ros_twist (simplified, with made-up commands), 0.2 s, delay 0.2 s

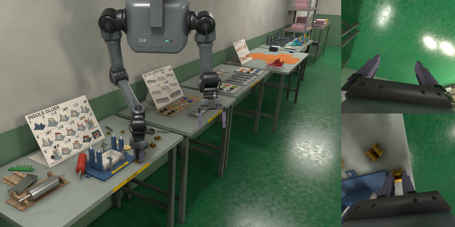R 220 -84 24, 0 0 -100, 56 83 0, 23. L 417 279 328, 34 8 -94, 2 100 10, 94. Base. Camera 1690 113 908, -92 -2 -38, -3 100 2

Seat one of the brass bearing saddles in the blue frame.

right_twist: {linear: {x: 0.003, y: -0.002, z: 0.086}, angular: {x: 0.00, y: 0.00, z: 0.00}}
right_gripper: {position: 0.010}
left_twist: {linear: {x: 0.000, y: 0.000, z: 0.000}, angular: {x: 0.00, y: 0.00, z: 0.00}}
left_gripper: {position: 0.094}
cmd_vel: {linear: {x: 0.000, y: 0.000}, angular: {z: 0.00}}
